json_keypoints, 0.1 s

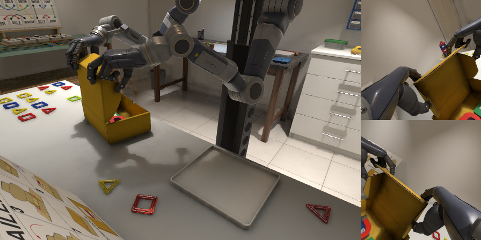R 599 -211 990, 42 30 -86, 85 19 48, 53, tips 14 12 124, 23 80 126, 6 80 126, -10 40 66, -21 39 60. L 622 -24 991, 33 -39 -86, -77 41 -49, 53, tips 14 -12 124, 23 -81 126, 6 -80 125, -10 -40 66, -22 -39 59. Base. Camera 926 555 1209, -64 -60 -47, -70 72 3
{"right": {"points": [548.9, -247.0, 1092.6, 568.0, -218.2, 972.0, 630.2, -204.0, 1007.3], "thumb": [13.6, 12.1, 124.5], "index": [23.5, 80.1, 125.5], "middle": [6.4, 79.9, 125.6], "ring": [-9.8, 40.3, 65.7], "little": [-21.5, 39.0, 59.6]}, "left": {"points": [581.9, 22.8, 1093.9, 593.5, -9.4, 973.2, 650.3, -39.2, 1008.9], "thumb": [14.0, -12.1, 124.1], "index": [23.2, -80.6, 125.6], "middle": [6.3, -80.3, 125.0], "ring": [-9.7, -40.2, 65.6], "little": [-21.7, -39.5, 59.2]}, "base": [0.0, 0.0, 0.000]}

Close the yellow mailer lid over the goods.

{"right": {"points": [530.0, -252.0, 1075.0, 556.2, -210.3, 959.9, 613.5, -196.4, 1000.2], "thumb": [15.6, 14.1, 124.5], "index": [23.5, 80.0, 125.6], "middle": [6.5, 80.0, 125.6], "little": [-21.6, 39.0, 59.3]}, "left": {"points": [563.9, 33.2, 1075.8, 580.1, -14.2, 961.0, 632.2, -41.6, 1002.1], "thumb": [15.1, -14.0, 124.1], "index": [24.1, -80.3, 125.6], "middle": [6.3, -80.1, 124.6], "ring": [-9.8, -40.2, 65.8], "little": [-21.6, -39.5, 59.2]}}
